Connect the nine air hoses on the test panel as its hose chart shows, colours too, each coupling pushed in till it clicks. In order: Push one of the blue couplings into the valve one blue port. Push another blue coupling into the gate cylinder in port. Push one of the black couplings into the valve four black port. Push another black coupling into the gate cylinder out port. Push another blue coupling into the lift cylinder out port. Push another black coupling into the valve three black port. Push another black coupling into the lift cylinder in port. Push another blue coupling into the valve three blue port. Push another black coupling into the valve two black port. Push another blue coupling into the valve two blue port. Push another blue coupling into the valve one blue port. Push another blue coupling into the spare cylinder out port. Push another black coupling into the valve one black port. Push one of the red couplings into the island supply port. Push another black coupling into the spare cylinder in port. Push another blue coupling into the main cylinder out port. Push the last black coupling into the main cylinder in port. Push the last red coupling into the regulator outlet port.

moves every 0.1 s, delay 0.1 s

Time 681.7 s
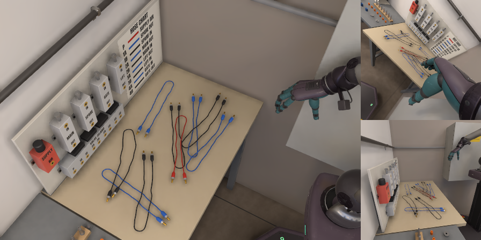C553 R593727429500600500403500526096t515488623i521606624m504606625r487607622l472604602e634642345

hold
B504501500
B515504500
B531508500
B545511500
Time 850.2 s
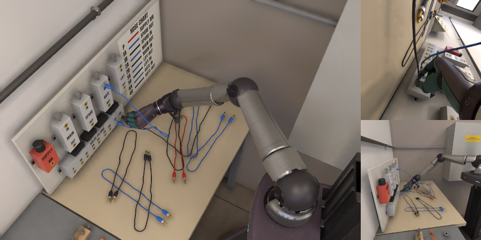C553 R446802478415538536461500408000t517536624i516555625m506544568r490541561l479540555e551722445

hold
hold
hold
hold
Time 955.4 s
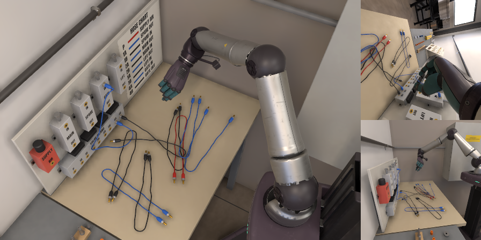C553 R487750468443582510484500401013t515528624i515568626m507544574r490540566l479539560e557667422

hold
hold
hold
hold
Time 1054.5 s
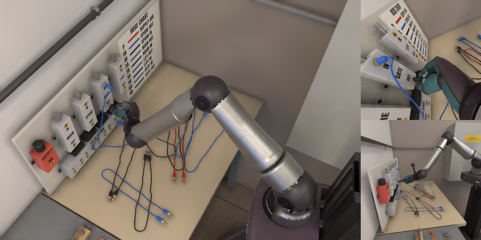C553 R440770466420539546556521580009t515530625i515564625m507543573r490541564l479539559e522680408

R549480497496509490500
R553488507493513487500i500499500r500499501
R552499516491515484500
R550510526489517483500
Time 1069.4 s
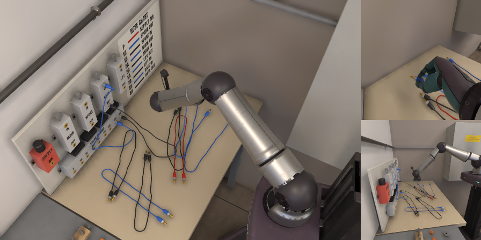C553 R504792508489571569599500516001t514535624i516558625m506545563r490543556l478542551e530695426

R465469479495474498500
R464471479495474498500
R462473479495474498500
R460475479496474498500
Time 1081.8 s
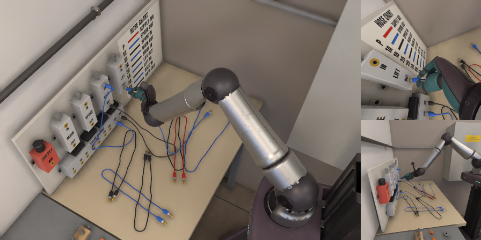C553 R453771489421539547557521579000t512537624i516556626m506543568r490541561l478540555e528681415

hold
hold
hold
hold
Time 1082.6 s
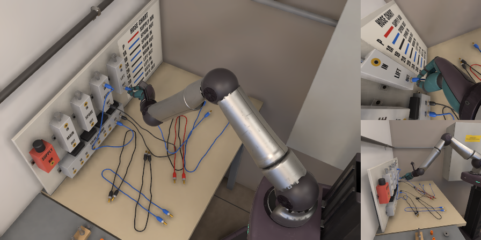C553 R452771490421539547557520579000t512538624i516557626m506543568r490541561l478540555e527682415

hold
hold
hold
hold
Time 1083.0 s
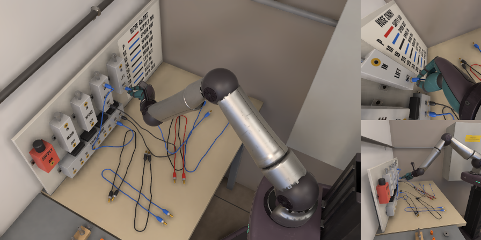C553 R452771490421539547557520579000t512538624i516557626m506543568r490541561l478540555e527682415

hold
hold
hold
hold
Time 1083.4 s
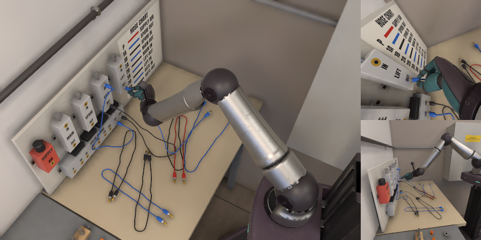C553 R452771490421539547557520579000t512538624i516557626m506543568r490541561l478540555e527682415

hold
hold
hold
hold
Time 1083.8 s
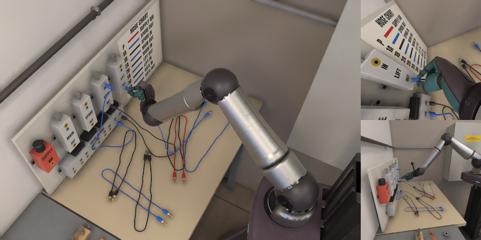C553 R452771490421539547557520579000t512538624i516557626m506543568r490541561l478540555e527682415

hold
hold
hold
hold
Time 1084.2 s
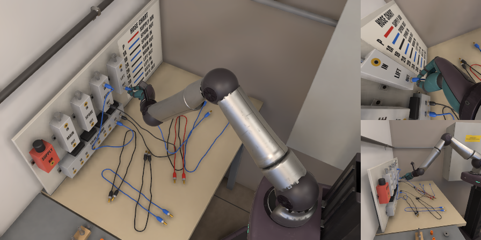C553 R452771490421539547557520579000t512538624i516557626m506543568r490541561l478540555e527682415

hold
hold
hold
hold
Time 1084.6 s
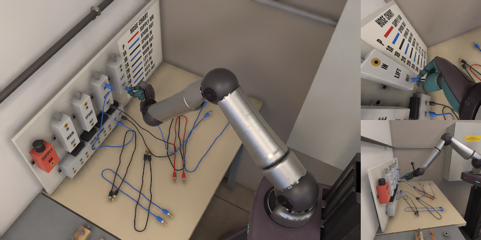C553 R452771490421539547557520579000t512538624i516557626m506543568r490541561l478540555e527682415

hold
hold
hold
hold
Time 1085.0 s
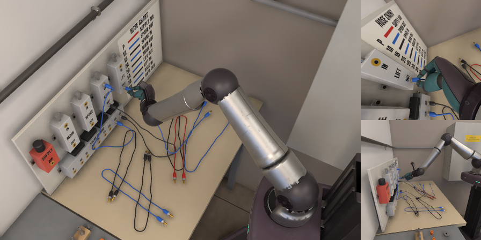C553 R452771490421539547557520579000t512538624i516557627m506543568r490541561l478540555e527682415

hold
hold
hold
hold
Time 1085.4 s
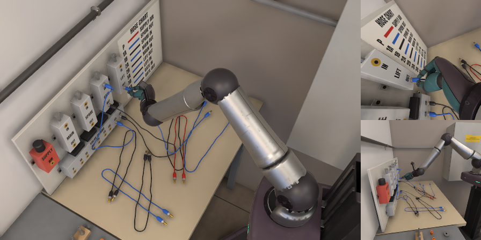C553 R452771490421539547557520579000t512538624i516557627m506543568r490541561l478540555e527682415

hold
hold
hold
hold
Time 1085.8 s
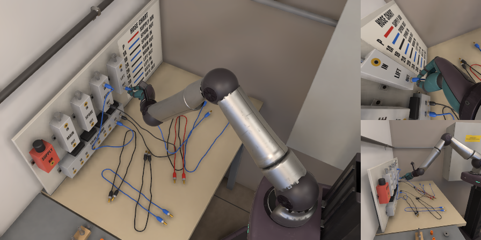C553 R452771490421539547557520579000t512538624i516557627m506543568r490541561l478540555e527682415

hold
hold
hold
hold
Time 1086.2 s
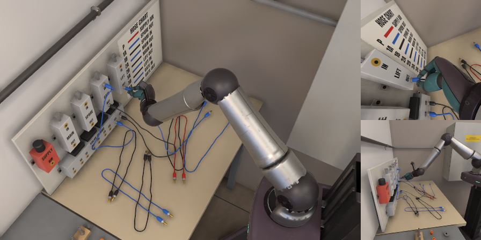C553 R452771490421539547557520579000t512538624i516557627m506543568r490541561l478540555e527682415

hold
hold
hold
hold
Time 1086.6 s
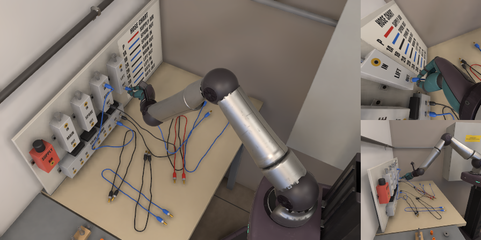C553 R452771490421539547557520579000t512538624i516557627m506543568r490541561l478540555e527682415

hold
hold
hold
hold
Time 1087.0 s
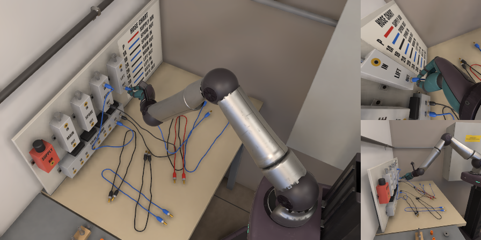C553 R452771490421539547557520579000t512538624i516557627m506543568r490541561l478540555e527682415

hold
hold
hold
R496499500m500500501r500500501
R501499500t503503499i501493498m500500502l500500501
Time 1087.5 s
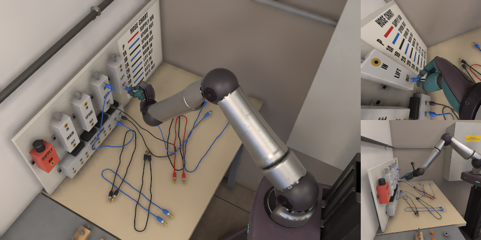C553 R452771490421539547557520579000t512538624i516557627m506543568r490541561l478540555e527682415

R502499499t503496500i500502499m500500504r500500502l500500502
R504498498t503491500i499508499m500500505r500499503
R510493494t502491500i499509499m500500502r500499503l500500502
R519487488500501499500i498508499m500500502r500500502l500500502
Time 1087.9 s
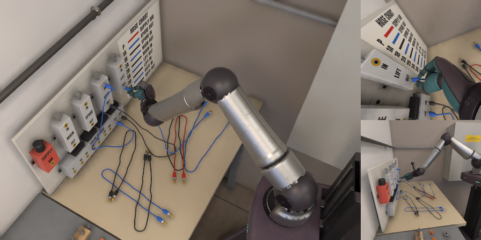C553 R452771489420539546556521580002t515534624i516559626m506543572r490540563l478540557e528681415

R530480479499506495500i499504500r500500502
R535478470497510491500i500501500
R532483465494514488500l501499501
R527491464492517486500
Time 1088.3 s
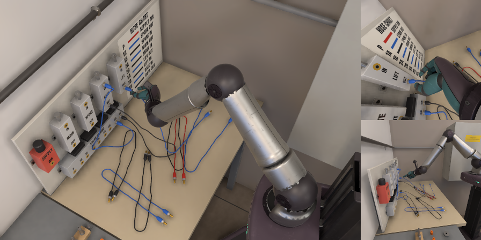C553 R460767485424542549560519577012t515528624i515566625m506543574r490540566l478540559e531674411

R520499463490518485500
R516504461488518485500
R512508458487518485500
R510511456486518486500
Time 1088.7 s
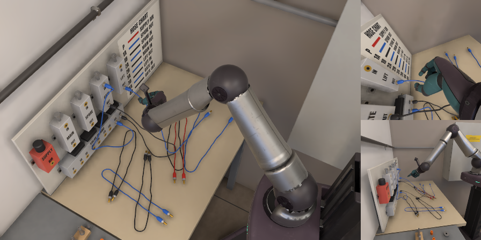C553 R468765474440556557575515564012t515528624i515566625m506543574r490540566l479539559e531668404

R506514454486518486500
R504518455485519487500
R501522456484519488500
R499526459483518488500
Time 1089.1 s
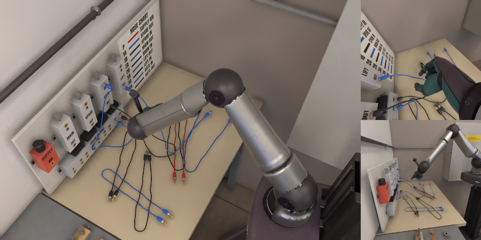C553 R471769461461572558588511546012t515528624i515566625m506543574r490540566l479539559e528670403

R496530463483518489500
R494533467483518490500
R492535471482518492500
R490536475482518493500
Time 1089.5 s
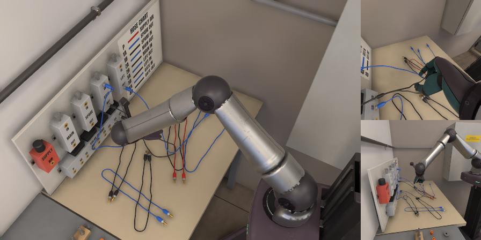C553 R471778450480584550596507527012t515528624i515566625m506543574r490540566l479539559e521678404

R489536478481517494500
R489536481482517495500
R490538484483516497500
R492540487485514498500
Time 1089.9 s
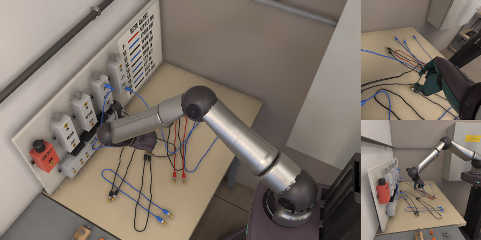C553 R468790442495594535600502507012t515528624i515566625m506543574r490540566l479539559e514692408

R495537491489510499500
R497532495493505499500
R499521498
hold
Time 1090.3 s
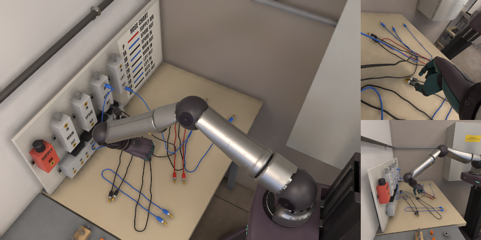C553 R466802438501597522600500495012t515528624i515566625m506543574r490540566l479539559e510706411

hold
hold
hold
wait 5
R498507496
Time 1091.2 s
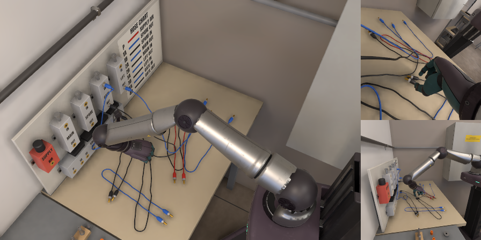C553 R466805438501598521600500494012t515528624i515566625m506543574r490540566l479539559e510708411

R495515491500499500500
R494523489499498500500
R494526489499497500500
R496522493
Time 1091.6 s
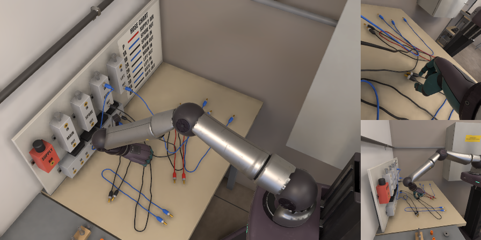C553 R464809435501598521600500495012t515528624i515566625m506543574r490540566l479539559e508711410

R499517496
R500509501
R501505506
R500501509
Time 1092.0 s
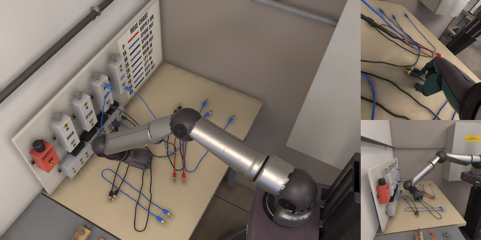C553 R463814434501598520600500497012t515528624i515566625m506543574r490540566l479539559e507716409

R501500511
R501500511
R501500511
R501500510
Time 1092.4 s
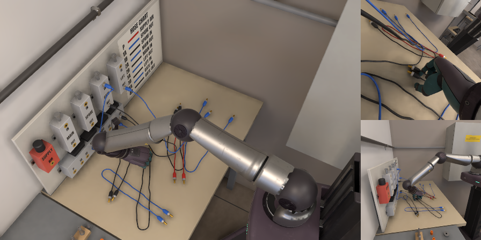C553 R463815438501598520600500497012t515528624i515566625m506543574r490540566l479539559e507718409

R500500509
R500500507
R500500505t500500501
hold
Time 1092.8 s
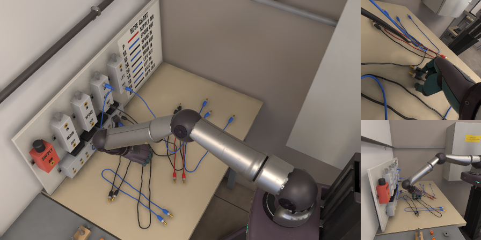C553 R463815440501598520600500497012t515528624i515566625m506543574r490540566l479539559e507719410

Rt501500501
hold
Rt502499500
hold
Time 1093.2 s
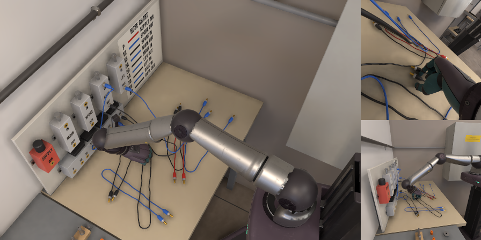C553 R463815441501598520600500497011t514529625i515566625m506543574r490540566l479539559e507719410

hold
hold
Rt502498500
Rt501504500i500496500
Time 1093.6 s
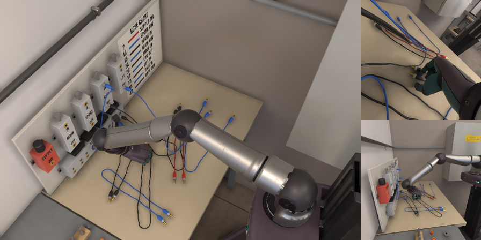C553 R463815441501598520600500497011t515528624i515566625m506543574r490540566l479539559e507719410

R501500502
R502500504501501500500t500505500i500496500
R504501505t499505500i500495500
R505501504t500504500
